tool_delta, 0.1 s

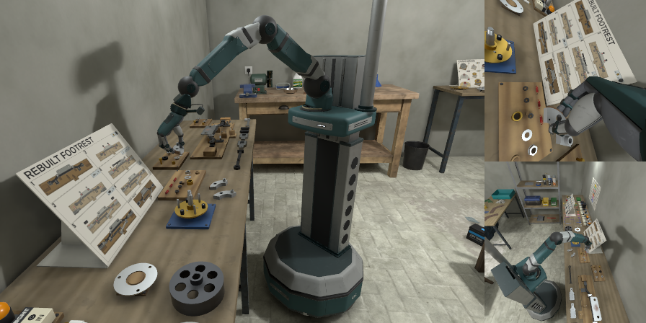R -273 355 983, 4 98 17, -81 13 -57, 22, tips 16 14 126, 21 51 124, 7 51 122. Base. Camera 508, -2 39 92, 100 4 0

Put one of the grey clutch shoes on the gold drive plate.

R550519494499499492485t500517498i499495498m498491495 B500500500
